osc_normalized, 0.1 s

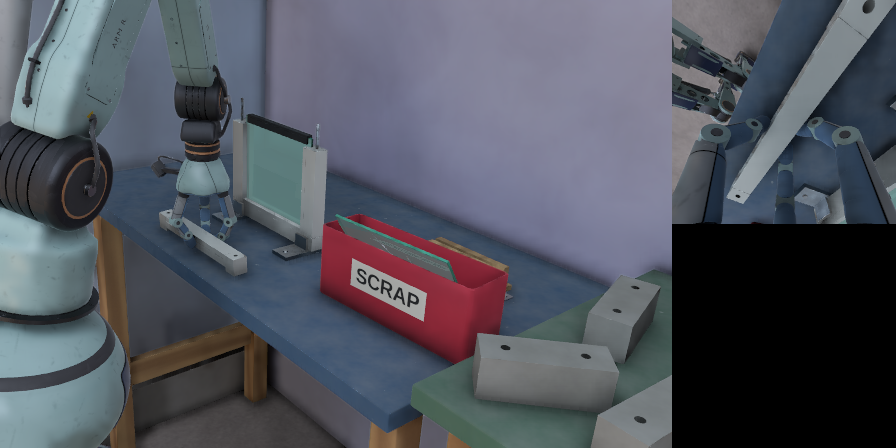R 224 228 23, 1 0 -100, 97 25 1, 28, tips 0 -26 146, 16 12 144, -16 12 144. Base. Camera -85 -907 512, 42 83 -36, 90 -43 5

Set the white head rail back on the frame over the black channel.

[0.010, 0.002, 0.065, 0.000, 0.000, 0.000, 0.82, 0.000, 0.000, 0.000, 0.000, 0.000, 0.000, 0.000, 0.000, 0.000, 0.000, 0.000, 0.000]
